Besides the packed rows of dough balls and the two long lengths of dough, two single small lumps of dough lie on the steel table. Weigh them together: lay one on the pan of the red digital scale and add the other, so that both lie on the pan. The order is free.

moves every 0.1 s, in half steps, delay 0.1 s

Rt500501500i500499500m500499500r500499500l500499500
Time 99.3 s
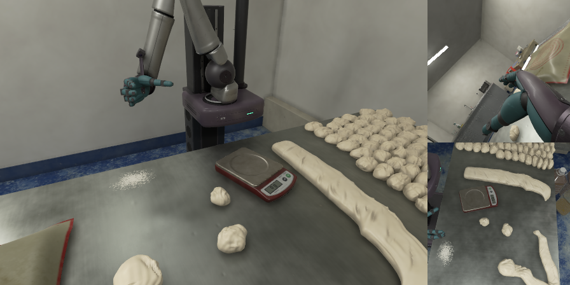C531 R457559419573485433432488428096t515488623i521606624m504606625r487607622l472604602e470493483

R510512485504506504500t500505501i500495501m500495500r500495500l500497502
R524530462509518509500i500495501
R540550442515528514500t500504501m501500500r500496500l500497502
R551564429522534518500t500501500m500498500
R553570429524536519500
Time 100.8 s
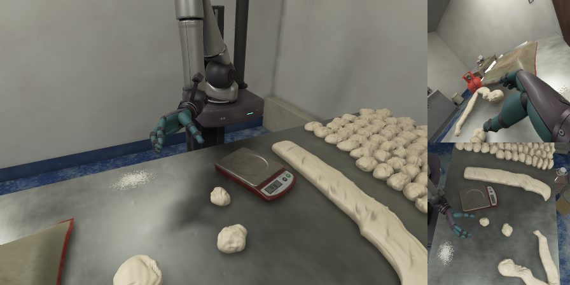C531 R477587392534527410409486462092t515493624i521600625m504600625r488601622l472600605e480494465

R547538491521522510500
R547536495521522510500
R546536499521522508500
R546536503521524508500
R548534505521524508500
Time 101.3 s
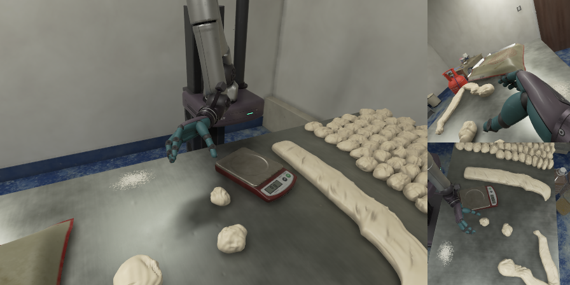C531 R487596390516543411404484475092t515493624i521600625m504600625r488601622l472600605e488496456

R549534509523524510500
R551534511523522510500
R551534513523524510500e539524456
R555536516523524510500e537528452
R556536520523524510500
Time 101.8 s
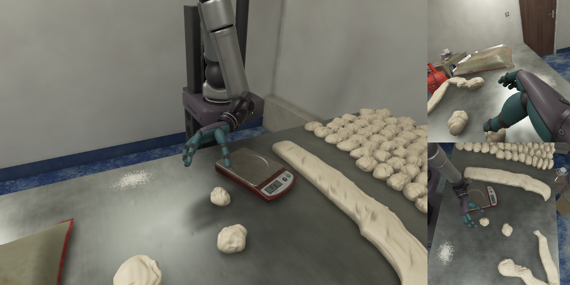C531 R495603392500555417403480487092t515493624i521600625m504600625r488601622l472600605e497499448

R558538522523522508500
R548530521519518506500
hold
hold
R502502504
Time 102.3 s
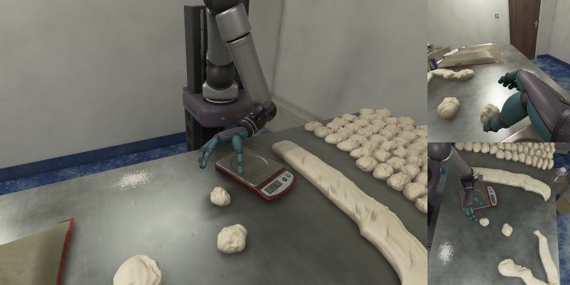C531 R505610396485566426403476498092t515493624i521600625m504600625r488601622l472600605e504505440

R500500502502500500500
hold
hold
hold
R497524486t500506500i500495500m500495500r500495500l500496502
R495548469
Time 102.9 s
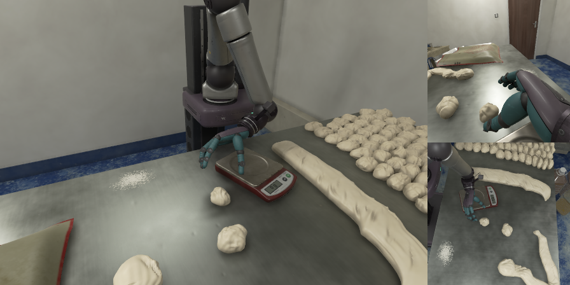C531 R505610396485567427403476498091t515494624i521600625m504600625r488600622l472600605e505505440

R493568455i500496500m500495500r500496500
R491572453498500500500t500507501i500497500r500498500
R492562459t499500500i500499500
R493550469t500499500
R496530481
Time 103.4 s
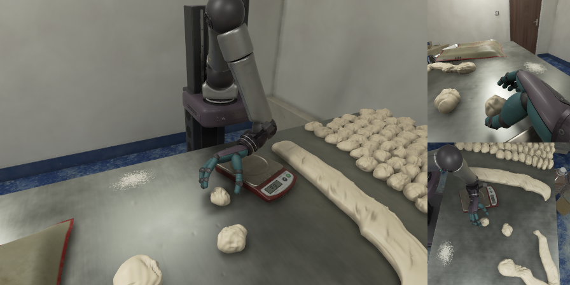C531 R504622388485567427403476498078t515501624i521594625m504594625r488595622l472596607e506515429

hold
hold
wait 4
R498498504
hold
hold
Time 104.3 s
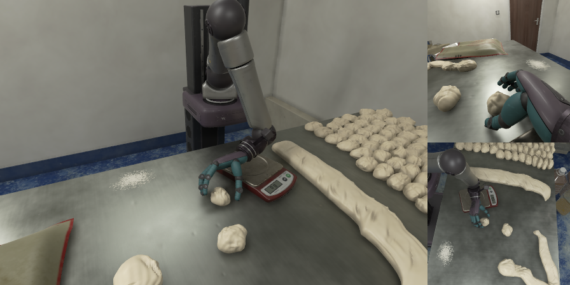C531 R504625386485567427403476498079t515500624i521594625m504594625r488595622l472596607e506519427

hold
hold
Rt500512500i500489500m500488500r500488500l501490503
Rl501489503
Rt500511500i500489500m500488500r500488500l500489501
Rt500510500i500489500m500488500r500488500l500488500
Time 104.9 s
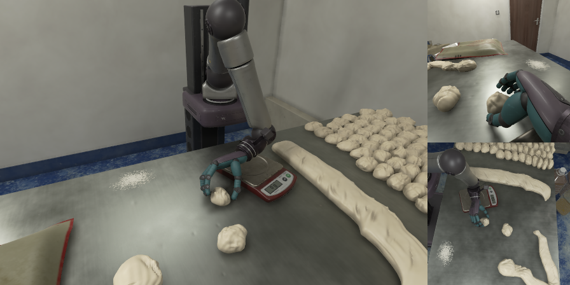C531 R504625386485567427403476498061t515509624i521585626m504585625r488585622l473587609e506519427

Rt500510500i500488500m500488500r500488500l500489500
Rt500509500i500489500m500495500r500495500l500495500
Rt500508500i500494500m500494500r500495500l500496500
Rt500502499i500498499m500497499r500493500l500493500
R500490502t500503499i500497499m500495499r500491500l500492500
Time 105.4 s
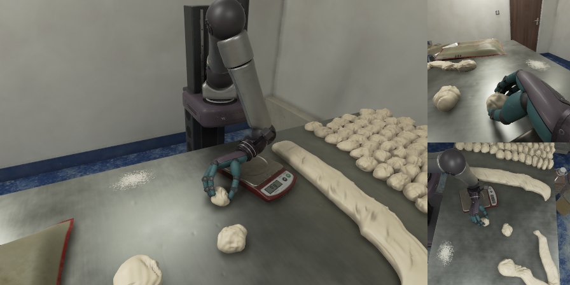C531 R504625386485567427403476498036t516520625i521570626m504572626r488572622l473573609e506519427

R500474502r500493500l500493500
R502454504e487462531
R505436507r500497499
R509428509
R515428514
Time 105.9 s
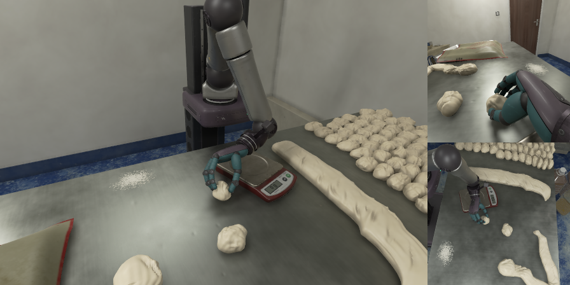C531 R504618387485567427403476498034t516519624i521567625m504569625r487565622l472565609e505514431

R515444514
hold
R504484504
hold
Rm500498500
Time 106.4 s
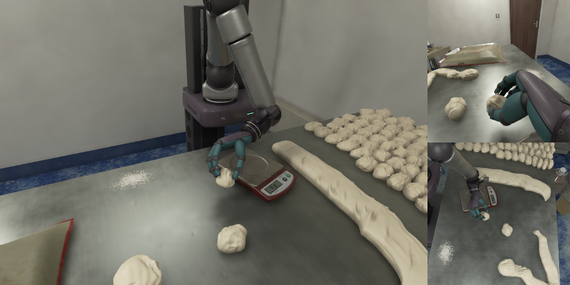C531 R506610388485567427403476498033t516520624i521567625m504569625r487564622l472565609e504506439

hold
R502498504t499504500i500499500
R516490516r500498500
R537480532500498500500
R561474550502496500500t500504499i500498500m500498499r500497500l500499500
R578474564
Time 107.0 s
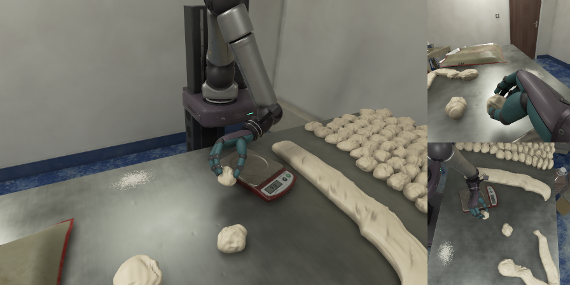C531 R508609390485567427403476498032t515521625i521567625m504568625r487564622l472565609e505505440

R585484571502494500500m500498500l500499500e544496506
R585494571e549506493
R576510564502494498500e550522481
R563526553
R545540537l500499500
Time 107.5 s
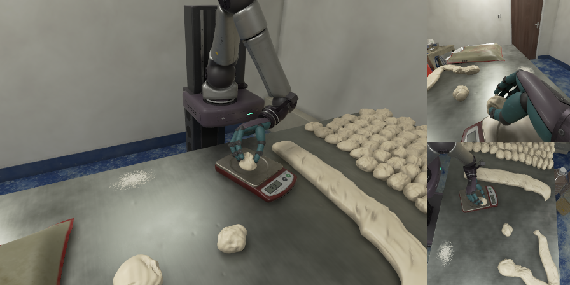C531 R525606403487567427403476494029t516522624i521565625m504567625r487562622l472563609e514504441

R526546523500498500500
R513544513
R503534506
R500522504
hold
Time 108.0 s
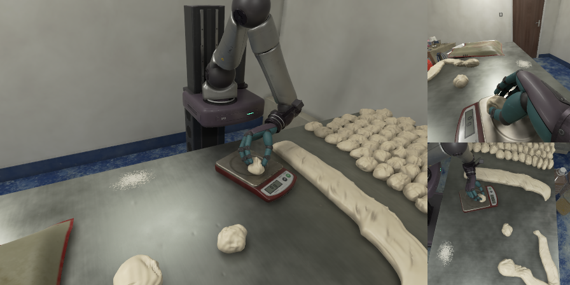C531 R531614408489568427403476493029t516522624i521565625m504567625r487562622l472563609e523513434

hold
Rt499502500
hold
hold
Rt499500500i500502501m500501500r500501500l500503501
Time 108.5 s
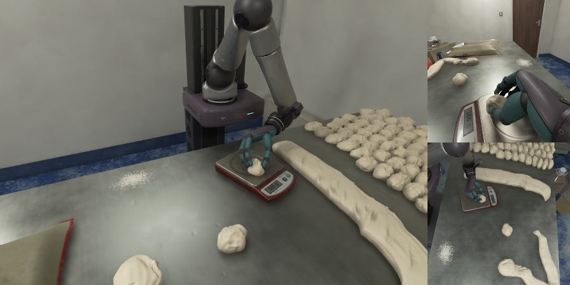C531 R531615408489568427403476493029t516522624i521565625m504567625r487562622l472562609e524514433

Rt499493500i500511501m500509500r500511501l500510502
Rt499485500i500520500m500519500r500521500l499522501
Rt500484500i500520500m500519500r501523499l500521499
Rt500489500l501513498
Rr500508499l501508498
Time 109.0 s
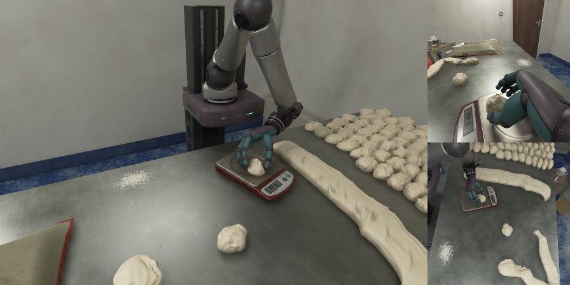C531 R531616408489568427403476493060t515509624i521584626m504584626r487582622l471584611e523514433

Rt500499500
Rm500501500
hold
hold
R498480500t500488500i500512500m500512500r500512500l500510496
R495460493t500485499i500513500m500515500
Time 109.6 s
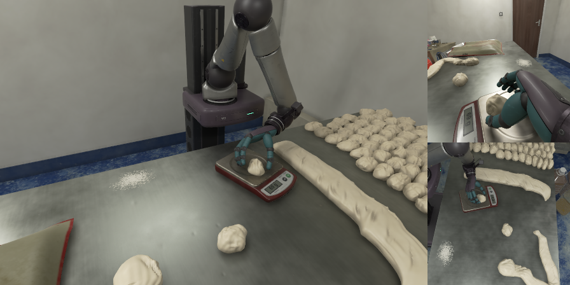C531 R531616408489568427403476493070t515504624i521589626m504589626r487590621l473590609e523514433

R485442470500502500500r500509500
R471440445498506500500i500504499r500506500l499506497
R462448416498508500500
R456460397496510502500e448482513
R453474387494512501500
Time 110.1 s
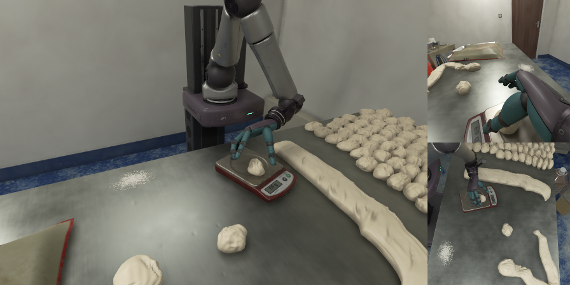C531 R528606401487568427403476495096t515490623i521603625m504604626r487605622l472602603e516506440

R452484383494514501500
R452496381494514501500
R454504383494514501500
R457516389494512501500
R460524399494512501500
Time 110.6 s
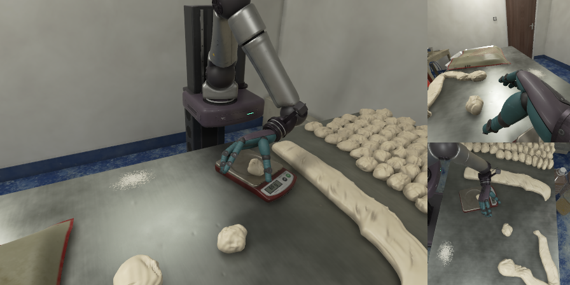C531 R519604378480565427403475505096t515490623i521604625m504604626r487605622l472603603e510508436

R466530416
R474534435496506500500
R484526460498504500500
hold
hold
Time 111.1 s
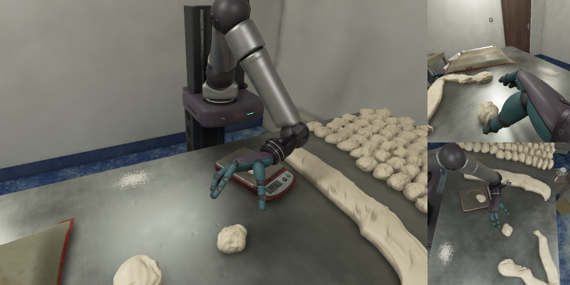C531 R513609361475563426404475511096t515490623i521604625m504604626r487605622l472603603e509516429

hold
hold
R495524485t500506502i500499501r500496500l500498501
R491548469t500507502
R487568454t500504501
R485572452t500502500e500568456
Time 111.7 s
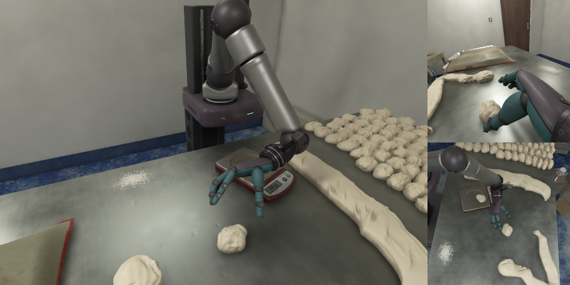C531 R512613358474563427404475512094t515494625i521602625m504604626r487602622l472601604e510520426

R486562460t500501500i500501500e498562464
R487550469
R490530481m500499500
hold
Rt500498500m501500500
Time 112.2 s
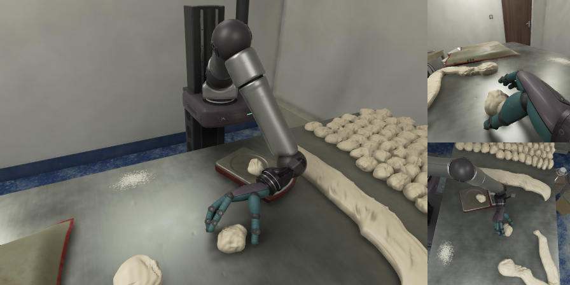C531 R510625350474563427404475512092t515496625i521602625m504604626r487602622l472601604e510531419

Rt500501500i500499500m501500500
Rt500501500m500500499
Rm499500500
Rt500502500i500499500m499499500r500496500l501497502
Rt500507499i500489500m500489500r500489500l501495502
Rt500509499i500488500m500488500r500488500l501492504
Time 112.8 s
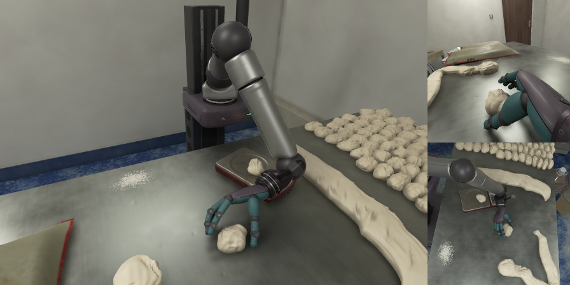C531 R509625350474563426404475512090t515497625i521601625m504603625r487600622l472601604e509531419

Rt500508499i500490499m500488500r500488500l500488503
Rt500511500i500490500m500488500r500488500l499488502
Rt500512500i500488500m500488500r500488500l500486501
Rt500511500i500488500m500488500r500490500l500495500
Rt500501500i500500499m500499500r500497500l500498500
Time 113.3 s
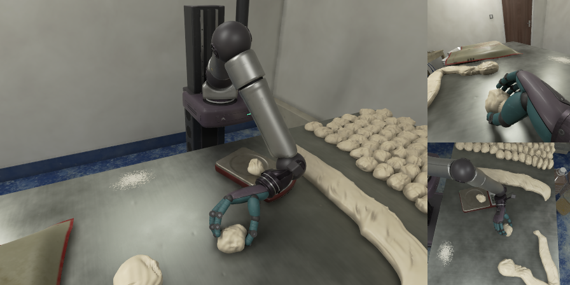C531 R509625350474563426404475512055t515512625i521581626m504584625r487580622l472581609e510531419

Rt500504500i500499500m500499500r500498500l500498500
Rt500505499i500499500m500499499r500498500l500497500
R500490502
R500476502i500498500m500497500
R501454506i500498500r500498500l500499500
R501436510t500504500i500498500r500498500
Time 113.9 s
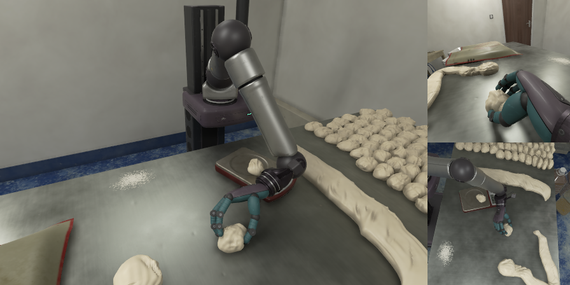C531 R509624350474563427404475512048t515516624i521578625m504580625r487575622l472576609e509530420

R502426516i500498500m500498500r500498500l500498500
R502428520m500497500r500498500
R504444521t500505500i500498500r501498500
R503464514r501497499l500499500
Ri500498499m500497499l500499500
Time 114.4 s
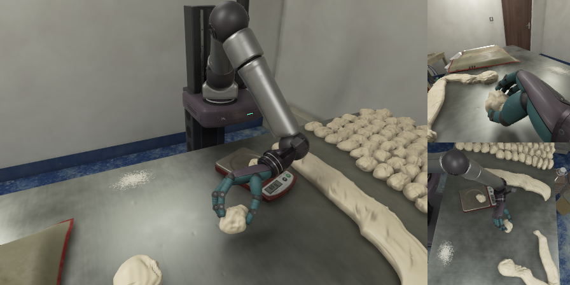C531 R510611353475563426404475512045t515517625i521576625m504578626r487574622l472574609e508521425

Rt500505499l500498500
Ri500498500r500498500
hold
R499498506
R503492528
R508488557500498500500
R517482592500496500500t500504500
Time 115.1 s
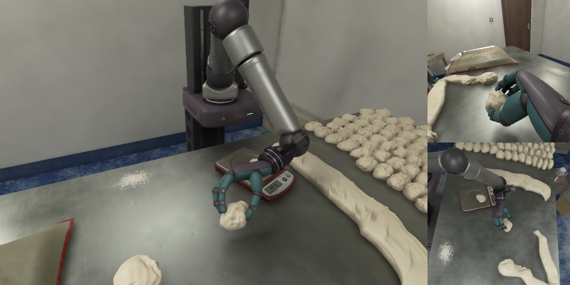C531 R510610354474563426404475512043t516518624i521574625m504577625r488572622l472572609e508519427

R521480615502494500500
R523482627502494498500e504456539
R523484633504494498500t500505500i500498500m500498500r500498500
R524488635504494498500l500499500
R524490637504494500500t500505499m500497500r500498500
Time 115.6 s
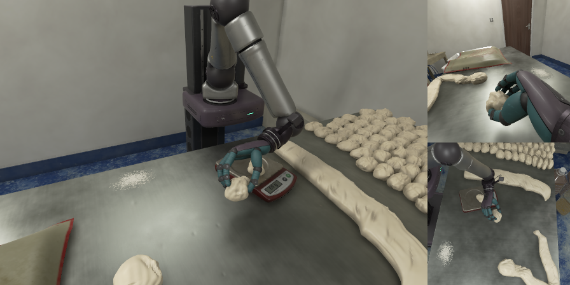C531 R514607373477563426404475509042t516519624i521574625m504577625r488572622l472572609e509510434

R524494637504494500500t500505499i500498500r500497500l500498500
R522496635
R523502633504494498500e529490515
R521506629
R520516619502496498500
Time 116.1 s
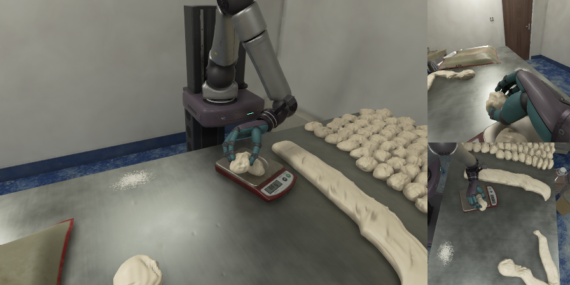C531 R519605402480565427403475504039t516520624i521572626m504575625r487570622l472570609e513505440

R518524604502496498500t499503500
R514536582t499502500
R510544559
R505544535l500499500
R502536516
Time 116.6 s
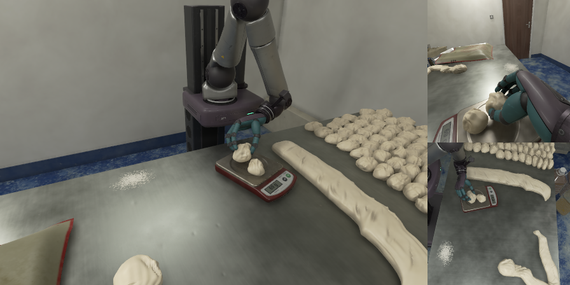C531 R522610421483566427403476501039t515519625i521572626m504575625r487569622l472570609e523509437

R499524506
hold
hold
hold
hold
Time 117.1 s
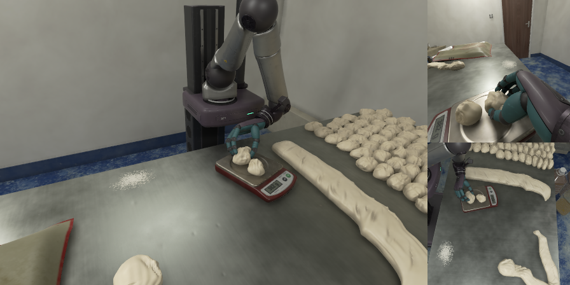C531 R523616424483566427403476501039t516519625i521572626m504575625r487569622l472570609e527515433

Rt499502500i500500499
Rt499496501i500506501m500505501r500506501l500507501
Rt499484501i500518501m500516501r500516501l500518500
Rt500478499i500522500m500520500r500522501l499526496
Rt500482499i500518499m501517499r501517500l501518496
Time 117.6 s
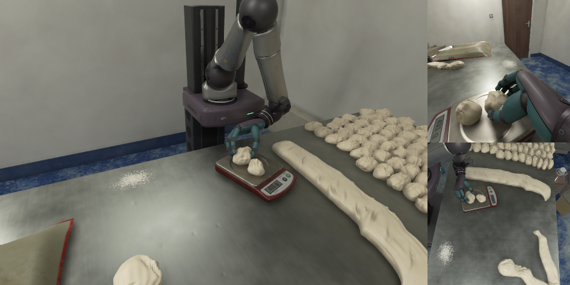C531 R523616424483567427403476501046t515516625i521576626m504578626r487573623l472574610e527515433

Rr500514498
Rl501504498
Rm500501500
R500496504
R501478508
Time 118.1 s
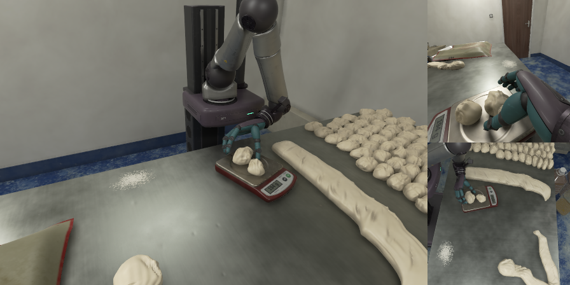C531 R523616424483567427403476501088t515495625i521598626m504598625r487599622l473597606e527515433

R502456516e479462530
R504426524
R505404535
R508394541
R508394543
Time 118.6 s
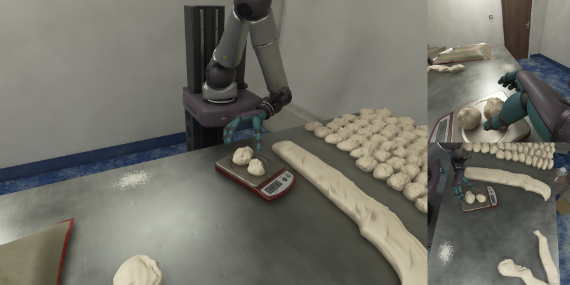C531 R523608426483567427403476501088t515495625i521598626m504599625r487599622l473597606e523506441

R508404539e450424616
R507420535e455440606
R502446524
hold
hold
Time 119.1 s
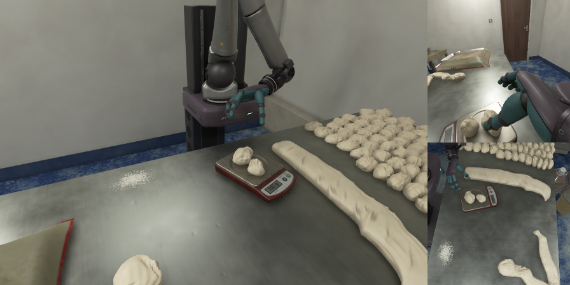C531 R525589434483567427403476501088t515495625i521598626m504599625r487599622l473597606e513491463

hold
hold
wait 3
R498498498
hold
hold
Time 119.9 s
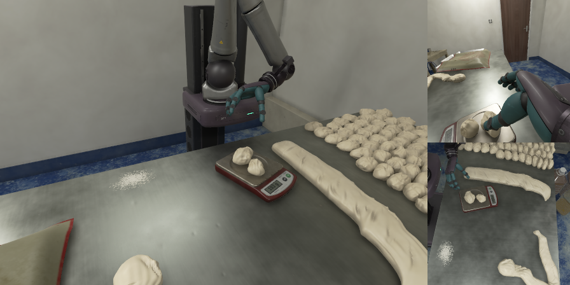C531 R525587435483566427403476501088t515495625i521598626m504599625r487599622l473597606e512490465

hold
hold
hold
hold
hold
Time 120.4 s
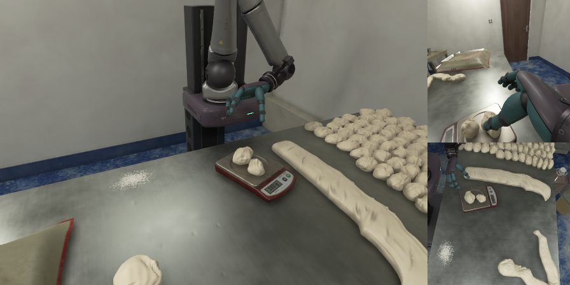C531 R525587434483566427403476501088t515495625i521598626m504599625r487599622l473597606e512490465

hold
hold
hold
hold
hold
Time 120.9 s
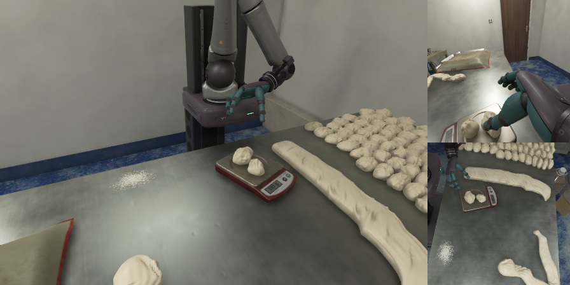C531 R525587434483566427403476501088t515495625i521598626m504599625r487599622l473597606e512490465

done
